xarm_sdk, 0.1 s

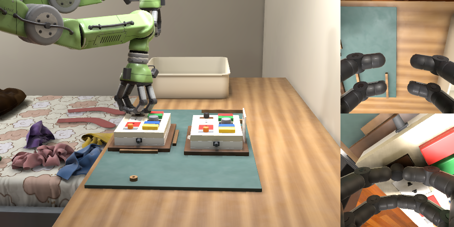R 439 114 66, -10 -15 -98, 83 -55 0, 10, tips 19 -13 131, 18 13 131, -18 5 130, -18 -6 129. L 474 386 259, 0 0 -100, 6 100 0, 26, tips 18 21 131, 18 -21 131, -18 -20 130, -18 21 131. Base. Camera 610 -1187 430, -5 96 -27, 100 4 -2
right.set_servo_cartesian([439.2, 114.0, 65.8, 179.9, 10.2, 56.3])
right.set_gripper_position(68)
right.move_thumb(19.0, -12.7, 130.7)
right.move_index(18.4, 13.4, 130.9)
right.move_middle(-18.4, 4.9, 129.7)
right.move_ring(-18.4, -5.9, 129.4)
left.set_servo_cartesian([473.7, 386.0, 259.1, -179.9, 0.2, 176.7])
left.set_gripper_position(177)
left.move_thumb(18.0, 21.3, 131.1)
left.move_index(18.4, -21.0, 130.9)
left.move_middle(-18.4, -19.9, 130.2)
left.move_ring(-18.4, 20.6, 130.7)
base.move(0.0, 0.0, 0.0)

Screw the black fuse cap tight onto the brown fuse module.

right.set_servo_cartesian([434.0, 120.0, 65.9, 179.9, 10.3, 33.8])
right.set_gripper_position(0)
right.move_thumb(18.0, -5.9, 126.5)
right.move_index(18.4, 0.1, 124.0)
right.move_middle(-18.4, -5.3, 123.8)
right.move_ring(-18.4, 4.0, 123.6)
left.set_servo_cartesian([473.6, 385.8, 259.2, -179.9, 0.3, 176.8])
left.set_gripper_position(179)
left.move_index(18.4, -20.8, 131.3)
left.move_middle(-18.4, -19.8, 130.2)
left.move_ring(-18.4, 20.8, 130.8)
base.move(0.1, 0.0, 0.0)
